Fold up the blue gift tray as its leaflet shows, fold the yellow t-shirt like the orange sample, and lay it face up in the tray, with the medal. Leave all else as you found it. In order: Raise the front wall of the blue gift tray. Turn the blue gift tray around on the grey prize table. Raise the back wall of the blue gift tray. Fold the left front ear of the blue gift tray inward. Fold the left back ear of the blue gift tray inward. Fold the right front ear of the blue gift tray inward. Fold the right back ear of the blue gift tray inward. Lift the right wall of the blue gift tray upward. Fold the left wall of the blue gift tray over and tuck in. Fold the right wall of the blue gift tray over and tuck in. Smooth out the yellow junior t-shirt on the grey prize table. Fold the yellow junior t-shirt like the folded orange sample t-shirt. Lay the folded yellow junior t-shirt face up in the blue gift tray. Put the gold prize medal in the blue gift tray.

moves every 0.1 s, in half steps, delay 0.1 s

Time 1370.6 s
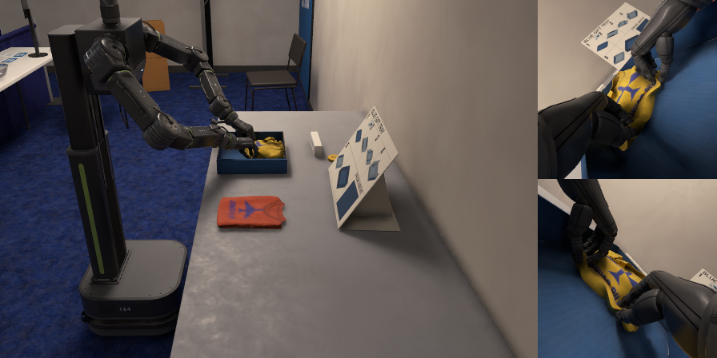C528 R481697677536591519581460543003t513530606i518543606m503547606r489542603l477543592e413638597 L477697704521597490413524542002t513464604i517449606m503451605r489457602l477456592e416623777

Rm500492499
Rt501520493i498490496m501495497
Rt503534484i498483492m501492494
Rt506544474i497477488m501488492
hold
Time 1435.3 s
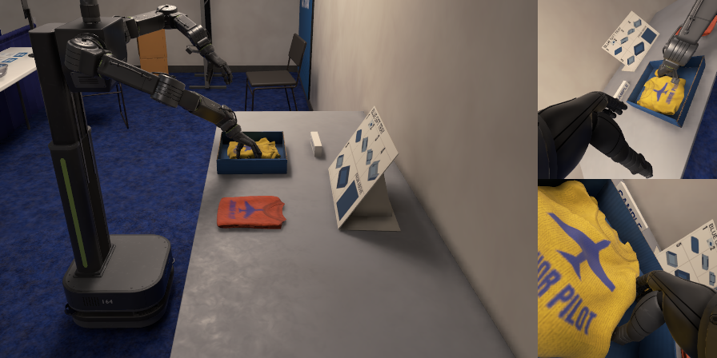C528 R479697668501597476600500502058t513504605i518575605m504575605r490575602l477576591e414614627 L445636737500600499410500544081t512510603i518411604m503410606r489410603l477412586e383582810

R498498477
R498496477
R498496477
R499498479
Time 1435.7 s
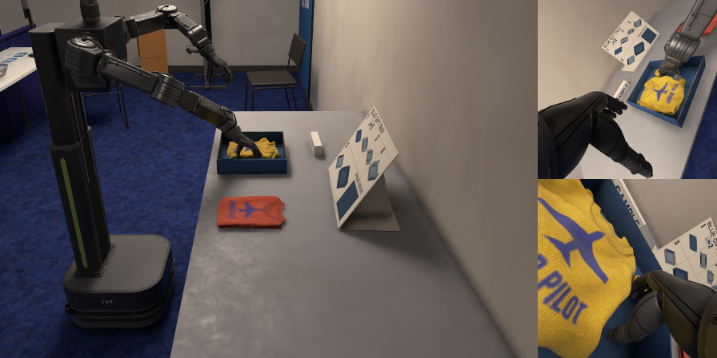C528 R479697664501597475600499502058t513504605i518575605m504575605r490575602l477576591e414613625 L445636737500600499410500544081t512510603i518411604m503410606r489410603l477412586e383582810

R499498486
hold
hold
hold
R497480497
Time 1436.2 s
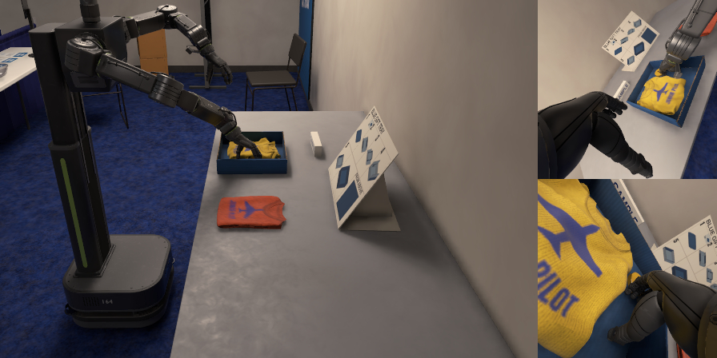C528 R479697662501597475600499502058t513504605i518575605m504575605r490575602l477576591e414613623 L445636737500600499410500544081t512510603i518411604m503410606r489410603l477412586e383582810

R498460496
R498444496
R497440497
R498438496500500503500e506460484
